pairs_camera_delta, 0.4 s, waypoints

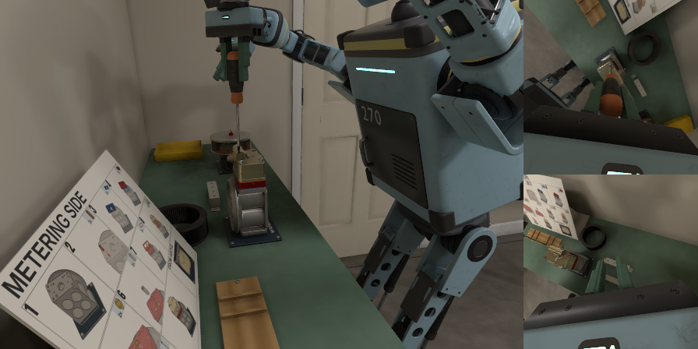R -121 -288 973, -44 88 -16, -70 -23 68, 20. L -53 -206 688, 2 94 35, -83 -18 53, 29. Base. Camera 1276, -3 -94 -35

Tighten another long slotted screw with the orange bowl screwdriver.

R: position x=+0 y=+0 z=+0 rotation rx=+0.1 ry=-0.1 rz=+0.0 | L: position x=-1 y=+5 z=+2 rotation rx=+0.0 ry=+0.2 rz=+0.1 grip=-18 | base forward=+0 left=+0 turn_left=+0.0
